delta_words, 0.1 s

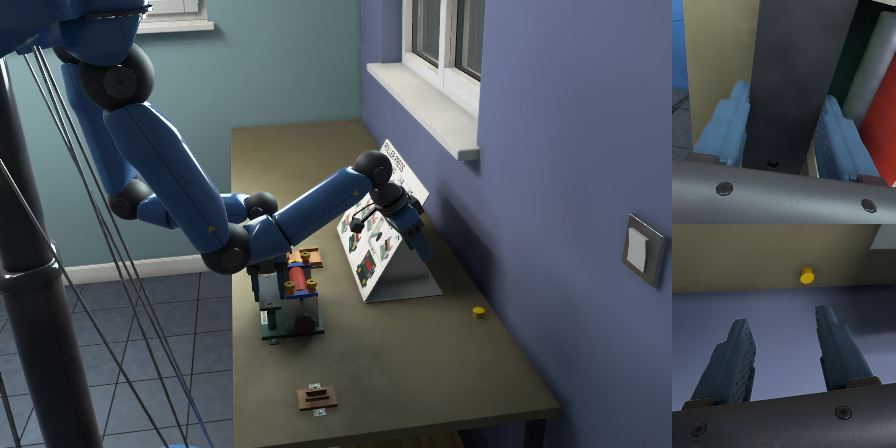R 158 624 1220, 45 88 18, -36 -1 93, 47. L -186 791 1329, 0 100 -1, 99 0 15, 49. Base. Camera 868, -1 42 91, 100 3 0

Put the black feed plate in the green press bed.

R right 0 L down 4 close 9 B500500500
